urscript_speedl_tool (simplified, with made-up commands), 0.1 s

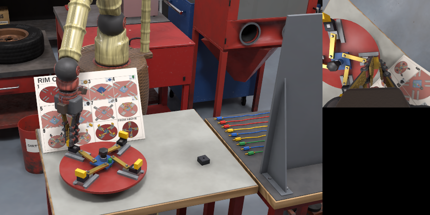R -293 921 1460, 0 100 0, -89 0 46, 15. Base. Camera 1041, 2 47 88, 100 -4 0

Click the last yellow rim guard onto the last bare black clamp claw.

speedl(in_tool([0.000, 0.000, 0.000, 0.00, 0.00, 0.00]), a=5)
rq_move(208)
set_base([0.000, 0.000, 0.00])
